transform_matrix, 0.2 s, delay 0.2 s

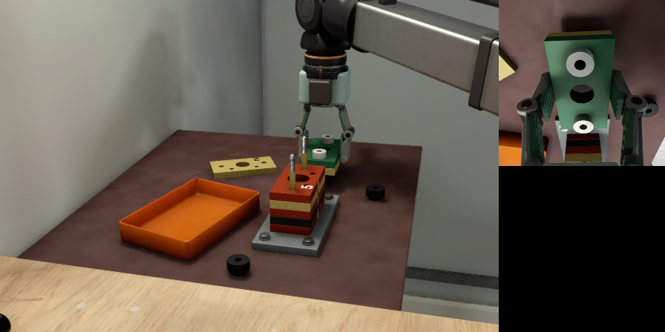R 675 -577 45, 0 1 -100, -100 -2 0, 53. Base. Camera 490 371 399, 29 -89 -36, -95 -30 -3
matrix: 0.016 -1.000 0.001 0.675 -1.000 -0.016 0.005 -0.577 -0.005 -0.001 -1.000 0.045; gripper: 0.053
base: 0.000 0.000 0.000

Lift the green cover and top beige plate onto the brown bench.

matrix: 0.016 -1.000 0.002 0.675 -1.000 -0.016 0.002 -0.581 -0.002 -0.002 -1.000 0.030; gripper: 0.039
